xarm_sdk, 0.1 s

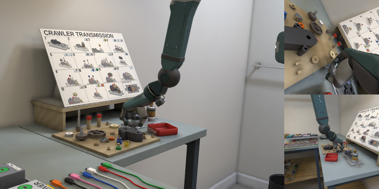R 614 -34 14, 10 -19 -98, 98 18 7, 0, tips 18 37 107, 19 53 108, 7 44 66. Base. Camera 125 1036 336, 39 -91 -17, -92 -40 5
arm.set_servo_cartesian([613.6, -34.3, 14.0, 176.0, 11.9, 99.4])
arm.set_gripper_position(0)
arm.move_thumb(18.4, 36.6, 106.6)
arm.move_index(18.9, 52.5, 108.1)
arm.move_middle(6.9, 44.5, 66.0)
base.move(0.0, 0.0, 0.0)

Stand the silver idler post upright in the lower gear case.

arm.set_servo_cartesian([612.5, -26.9, 15.0, 176.0, 10.9, 98.9])
arm.move_thumb(18.1, 39.7, 104.9)
arm.move_index(19.4, 48.7, 105.7)
arm.move_middle(6.8, 44.6, 66.2)
base.move(0.2, 0.0, 0.0)
